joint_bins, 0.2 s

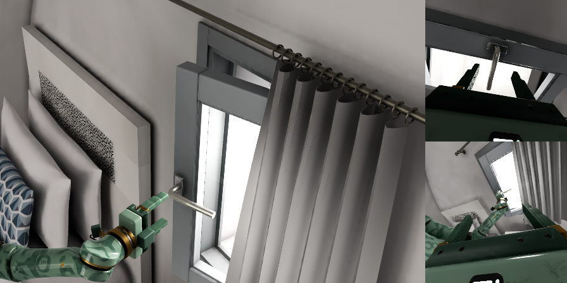R joints 13 27 -5 141 -121 71 -26, 361 -83 1342, 40 91 -7, 89 -41 -21, 110. L joints 24 -8 -4 86 -65 -82 3, 548 351 1206, 45 89 0, 1 0 100, 70. Torso joints 530. Camera 752 -526 1961, -9 85 -53, 99 14 6

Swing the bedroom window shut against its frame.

128 128 128 128 128 128 128 255 144 132 132 102 127 132 137 142 128
